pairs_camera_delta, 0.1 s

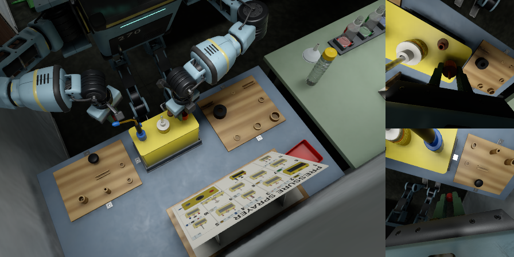R -278 -39 1000, 1 39 92, -52 79 -33, 15. L -32 -53 1040, 1 40 91, 72 -64 28, 31. Base. Camera 1141, 0 -40 -92

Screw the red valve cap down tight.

R: position x=+0 y=+0 z=+1 rotation rx=+0.1 ry=-0.1 rz=+0.0 grip=-7 | L: position x=+0 y=+0 z=+1 rotation rx=+0.6 ry=+11.7 rz=+26.5 grip=-10
